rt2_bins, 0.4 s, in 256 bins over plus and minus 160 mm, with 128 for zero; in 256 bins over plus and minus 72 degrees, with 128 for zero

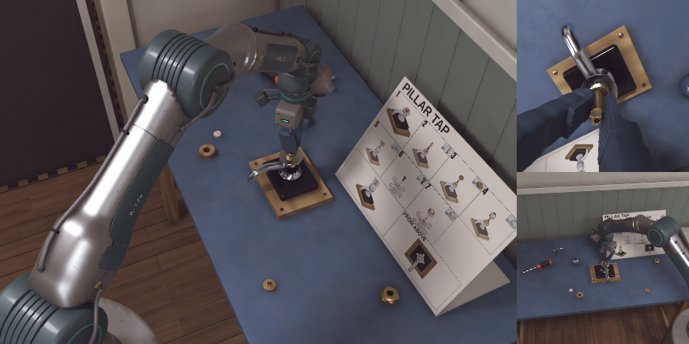R 697 141 963, 0 0 -100, 92 40 0, 12. Base. Camera -27 -489 2000, 45 46 -77, 71 -70 -1

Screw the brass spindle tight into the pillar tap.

0 128 124 128 129 127 44 255 128 128 128
